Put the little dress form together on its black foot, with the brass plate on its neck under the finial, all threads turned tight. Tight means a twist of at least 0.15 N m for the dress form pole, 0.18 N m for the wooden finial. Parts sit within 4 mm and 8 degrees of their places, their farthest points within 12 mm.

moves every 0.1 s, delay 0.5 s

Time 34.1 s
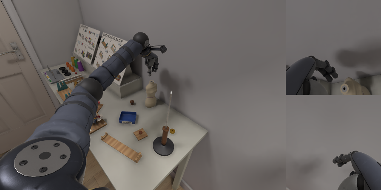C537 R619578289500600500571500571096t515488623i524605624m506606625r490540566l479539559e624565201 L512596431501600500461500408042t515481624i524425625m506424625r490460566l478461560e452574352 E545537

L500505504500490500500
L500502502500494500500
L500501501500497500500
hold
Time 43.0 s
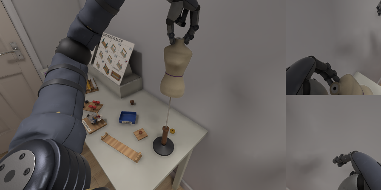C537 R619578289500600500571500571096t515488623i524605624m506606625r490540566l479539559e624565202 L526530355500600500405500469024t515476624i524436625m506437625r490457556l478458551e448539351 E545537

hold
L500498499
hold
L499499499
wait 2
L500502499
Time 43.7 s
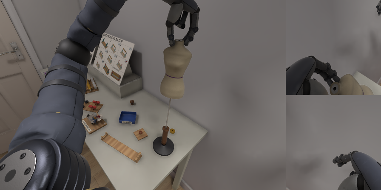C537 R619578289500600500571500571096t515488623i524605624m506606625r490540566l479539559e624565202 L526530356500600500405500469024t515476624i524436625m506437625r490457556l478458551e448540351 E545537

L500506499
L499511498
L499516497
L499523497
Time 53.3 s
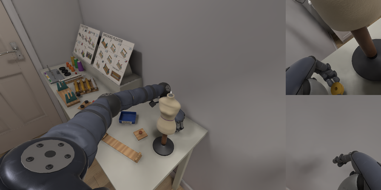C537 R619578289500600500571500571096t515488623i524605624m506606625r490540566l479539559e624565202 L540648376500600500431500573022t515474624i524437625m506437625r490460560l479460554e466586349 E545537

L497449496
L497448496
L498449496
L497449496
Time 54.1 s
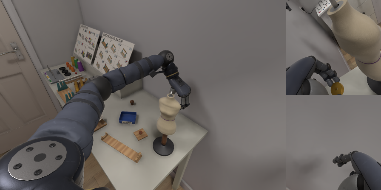C537 R619578289500600500571500571096t515488623i524605624m506606625r490540566l479539559e624565202 L539607374500600500431500573022t515474624i524437625m506437625r490458556l478458551e459572353 E545537

L495454492
L492460487
L487472480
L482483475
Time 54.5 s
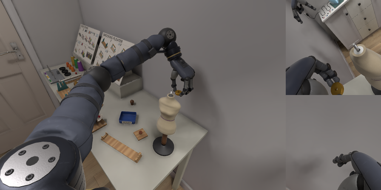C537 R619578289500600500571500571096t515488623i524605624m506606625r490540566l479539559e624565202 L537582372500600500431500573022t515474624i524437625m506437625r490458556l478458551e460560355 E545537

L479493472e473501498
L480499473e472502497
L486501479e479502497
L492501486
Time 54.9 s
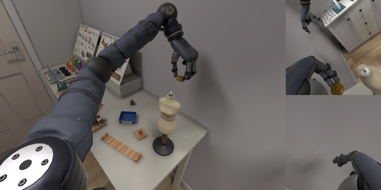C537 R619578289500600500571500571096t515488623i524605624m506606625r490540566l479539559e624565202 L533565366500600500431500573022t515474624i524437625m506437625r490458556l478458551e459554355 E545537

L497501494
hold
L500500500
hold
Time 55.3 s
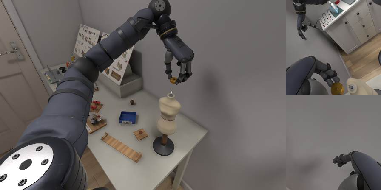C537 R619578289500600500571500571096t515488623i524605624m506606625r490540566l479539559e624565202 L526563355500600501431500573022t515474624i524437625m506437625r490458556l478458551e449555353 E545537

hold
L500502500
L500506500
L500510499
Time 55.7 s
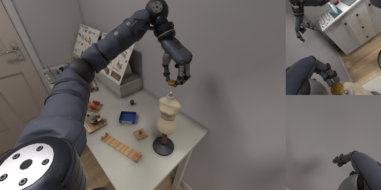C537 R619578289500600500571500571096t515488623i524605624m506606625r490540566l479539559e624565202 L525563354500600500431500573022t515474624i524437625m506437625r490458556l478458551e447555353 E545537

L500513499
L501511499
L501507499
L500503500
L500501500
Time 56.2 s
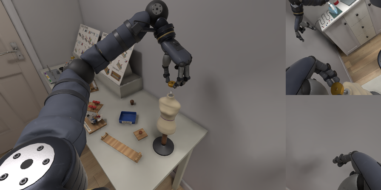C537 R619578289500600500571500571096t515488623i524605624m506606625r490540566l479539559e624565202 L525566354500600500431500573022t515474624i524437625m506437625r490458556l478458551e446556353 E545537

hold
Li499508497m500507497r500499499
hold
hold
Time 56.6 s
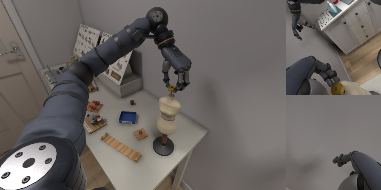C537 R619578289500600500571500571096t515488623i524605624m506606625r490540566l479539559e624565202 L525569354500600500431500573022t515474624i524437625m506437625r490458556l478458551e445558353 E545537

L500500499
L500502499
L500503500
L500504500
L500504500
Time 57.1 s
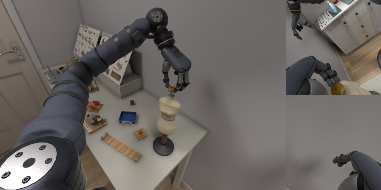C537 R619578289500600500571500571096t515488623i524605624m506606625r490540566l479539559e624565202 L525570354500600500431500573022t515474624i524437625m506437625r490457556l478458551e445558353 E545537

hold
L500501500
hold
hold
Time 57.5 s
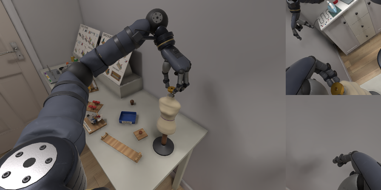C537 R619578289500600500571500571096t515488623i524605624m506606625r490540566l479539559e624565202 L525570353500600500431500573022t515474624i524437625m506437625r490457556l478458551e445558353 E545537

L500502500
L500504500
L500506499
L500507499
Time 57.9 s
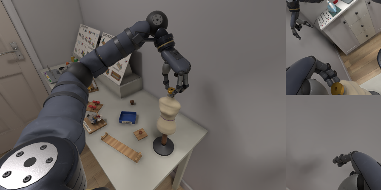C537 R619578289500600500571500571096t515488623i524605624m506606625r490540566l479539559e624565202 L525572353500600500431500573022t515474624i524437625m506437625r490457556l478458551e445559353 E545537

L500506500
L500505500
hold
hold
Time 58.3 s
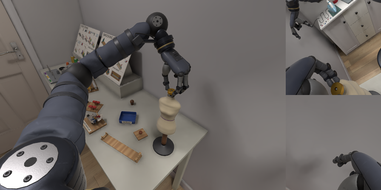C537 R619578289500600500571500571096t515488623i524605624m506606625r490540566l479539559e624565202 L525573353500600500431500573022t515474624i524437625m506437625r490457556l478458551e444559353 E545537

hold
L500500500t500494499i499504499m500503499
Lt500499500i500501500m500501500
Lt500501500i500498500m500498500
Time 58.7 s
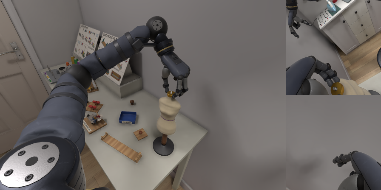C537 R619578289500600500571500571096t515488623i524605624m506606625r490540566l479539559e624565202 L525576353500600500431500573022t515474624i524437625m506437625r490457556l478458551e444560352 E545537

Lt500502500i500497500m500497500
Lt500503500i500496500m500496500
Lt500503500
Lt500501500i500497500m500496500r500501502l500501502
Lt500499500i500497500m500497500r500501504l501502503
Lr500503505l501503504
Lm500499500r500501506l501501505
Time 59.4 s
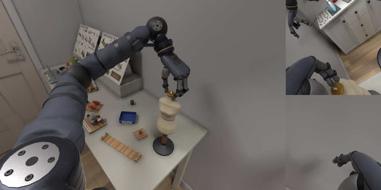C537 R619578289500600500571500571096t515488623i524605624m506606625r490540566l479539559e624565202 L525576354500600500431500573027t515476625i524435625m506435625r490457556l478458551e444560352 E545537

R498502502500499501500t500508501i500489501m500492500 L500498500t500504500i500494500m500494500
R495504505501498502500t500512501i500485501m500488500 L500494499r500500504l500500503
R489509510502497503500t500512501i500487500m500488500 L499487500
R483516516503494505500t500511500i500496500m500488500 L499480502500499500500r500500502l500500502
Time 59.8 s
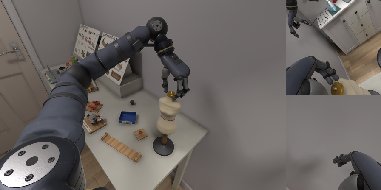C537 R619578289500600500571500571096t515488623i524605624m506606625r490540566l479539559e624565202 L525576353500600500431500573032t515478625i524431625m506431625r490459559l478460554e444560352 E545537

R477522522504492508500t500506500i500496500m500495500 L497477506500497500500
R472526527505491510500t500505500m500495500 L493478512500493500500
R469528530506490510500t500504500i500496500m500499500 L489484519500489500500
R468528530506489510500t500501500i500499500m500498500 L485490527500485500500
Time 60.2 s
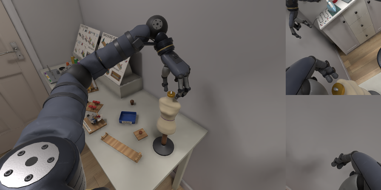C537 R617580291497600501569501573079t515499624i524591625m506595625r490540566l479539559e623566203 L525573353500600500431500573041t515481625i524425625m506425625r490460565l479461558e444559353 E545537

R469528530506489510500e491521514 L482497531500483500500e482495495
R469529530505489510500e490521515 L482503531500482500500
R469529530505490511500e488523516 L484511529500482500500
R469529530506490511500e485525517 L485518527500481500500
